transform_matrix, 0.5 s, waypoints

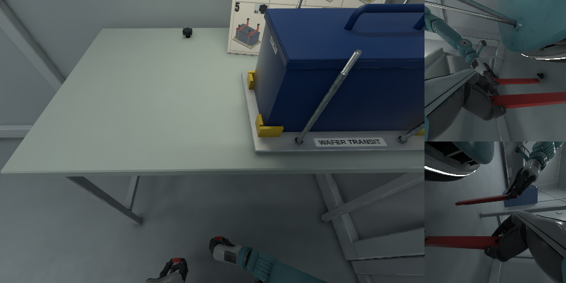R 384 -25 249, 58 18 -80, -9 98 15, 12, tips 16 29 124, 16 66 125, 6 45 62. L 312 121 291, 66 -4 -75, -8 99 -13, 13, tips 15 -27 125, 16 -64 125, 6 -45 62. Base. Head 0 55. Camera 290 0 1054, 57 0 -82, 0 -100 0
right matrix: -0.812 -0.089 0.577 0.384 0.016 0.984 0.176 -0.025 -0.584 0.152 -0.798 0.249; gripper: 0.012; thumb: 0.016 0.029 0.124; index: 0.016 0.066 0.125; middle: 0.006 0.045 0.062
left matrix: -0.750 -0.082 0.657 0.312 -0.146 0.988 -0.043 0.121 -0.645 -0.128 -0.753 0.291; gripper: 0.013; thumb: 0.015 -0.027 0.125; index: 0.016 -0.064 0.125; middle: 0.006 -0.045 0.062
base: 0.000 0.000 0.000
head: 0.001 0.959

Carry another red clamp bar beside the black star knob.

right matrix: -0.813 -0.089 0.576 0.383 0.016 0.984 0.175 -0.025 -0.583 0.151 -0.799 0.248; gripper: 0.000; thumb: 0.016 0.046 0.119; index: 0.018 0.051 0.120
left matrix: -0.751 -0.082 0.655 0.311 -0.145 0.989 -0.042 0.120 -0.644 -0.127 -0.754 0.290; gripper: 0.000; thumb: 0.017 -0.045 0.120; index: 0.018 -0.048 0.119
base: 0.000 0.001 0.000
